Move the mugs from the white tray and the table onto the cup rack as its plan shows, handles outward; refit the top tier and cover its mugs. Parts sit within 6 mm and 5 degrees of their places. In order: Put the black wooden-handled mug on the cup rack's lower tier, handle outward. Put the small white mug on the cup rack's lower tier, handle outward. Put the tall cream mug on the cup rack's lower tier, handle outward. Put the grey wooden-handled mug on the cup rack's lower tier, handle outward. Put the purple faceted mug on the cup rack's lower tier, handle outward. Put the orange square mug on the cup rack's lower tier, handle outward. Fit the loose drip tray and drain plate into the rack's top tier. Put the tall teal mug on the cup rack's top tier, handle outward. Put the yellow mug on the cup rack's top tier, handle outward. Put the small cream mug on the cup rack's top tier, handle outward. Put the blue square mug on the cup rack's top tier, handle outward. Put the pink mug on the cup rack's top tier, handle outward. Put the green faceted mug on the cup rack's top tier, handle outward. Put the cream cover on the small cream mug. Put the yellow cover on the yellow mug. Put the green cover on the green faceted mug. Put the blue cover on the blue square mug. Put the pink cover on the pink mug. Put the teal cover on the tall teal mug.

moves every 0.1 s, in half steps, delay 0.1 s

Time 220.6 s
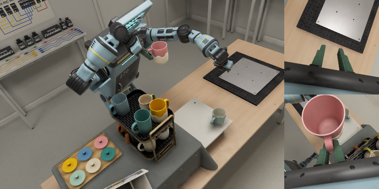C544 R480652474556582513522500402014e395652442 L601745538532586538576500435032e539688582

B510461483
B510461483
B510461483
B510461483
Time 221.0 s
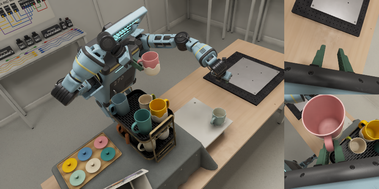C544 R468652454556582510517500401014e381652427 L592745512534586537573500431032e533688559

B510462483
B510463484
B509464485
B508466485
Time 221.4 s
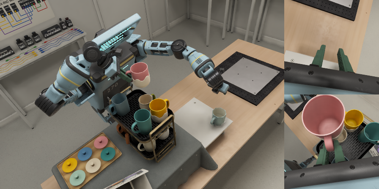C544 R456652436557582507512500401014e367652413 L582745487536586535569500428032e525688537

B508468486
B508470487
B508473488
B507475489
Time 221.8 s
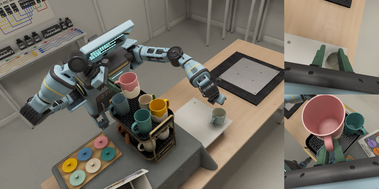C544 R444652421557582505507500400014e355652402 L572745468538586533566500425032e518688519

B506477490
B505480491
B504484493
B503487494
